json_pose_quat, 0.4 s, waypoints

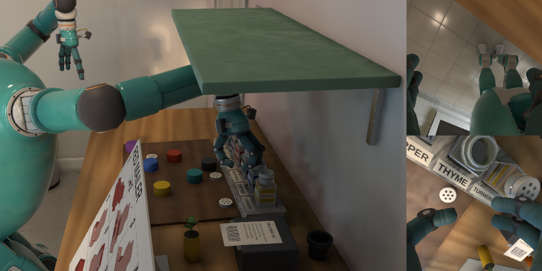R 401 -603 117, 5 -24 -97, 18 -95 25, 37, tips 0 -28 130, 12 26 131, -12 27 131. L 321 197 195, 0 1 -100, 0 -100 -1, 126, tips 0 75 145, 12 -74 147, -12 -74 147. Base. Camera -250 -1317 617, 55 73 -40, 80 -60 0
{"right": {"position": [0.401, -0.603, 0.117], "rotation": [0.125, 0.988, 0.091, 0.014], "gripper": 0.037, "thumb": [0.000, -0.028, 0.130], "index": [0.012, 0.026, 0.131], "middle": [-0.012, 0.027, 0.131]}, "left": {"position": [0.321, 0.197, 0.195], "rotation": [0.003, -1.000, 0.000, -0.002], "gripper": 0.126, "thumb": [0.000, 0.075, 0.145], "index": [0.012, -0.074, 0.147], "middle": [-0.012, -0.074, 0.147]}, "base": [0.000, 0.000, 0.000]}

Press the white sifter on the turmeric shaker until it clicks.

{"right": {"position": [0.408, -0.613, 0.117], "rotation": [0.128, 0.975, 0.182, 0.025], "middle": [-0.012, 0.026, 0.131]}}
